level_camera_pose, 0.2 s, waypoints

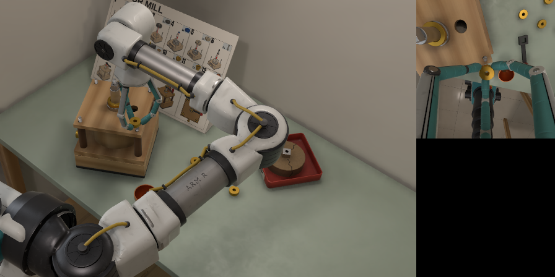R -109 1057 1014, 0 100 0, 57 0 -82, 22, tips 0 -15 198, 16 9 199, -17 9 199. Camera 1272, 5 74 67, 100 -7 0
R473764504500600500557500418022t500500500i500500500m500500500

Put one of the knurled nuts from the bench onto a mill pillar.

R473764504500600500556500417008t500511497i483492494m518491494
